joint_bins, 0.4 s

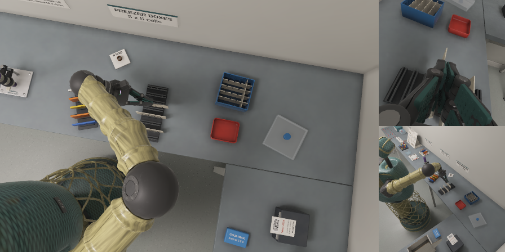R joints 118 -7 62 107 84 98 151, 624 148 930, 56 -53 -63, -69 -72 0, 1. Torso joints 573. Camera 625 -120 1907, 8 10 -99, 82 -57 1

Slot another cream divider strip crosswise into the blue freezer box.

136 153 119 144 90 94 86 0 128
